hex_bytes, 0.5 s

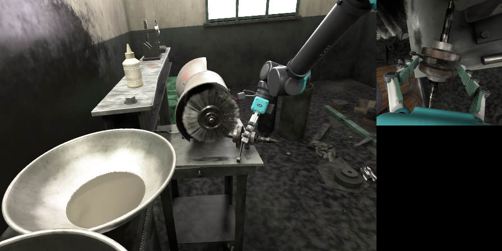R 197 457 752, -37 92 -16, 36 30 88, 99. Camera 1206, -3 46 89, 100 7 0

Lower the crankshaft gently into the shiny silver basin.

8507FF81D8805D982524C
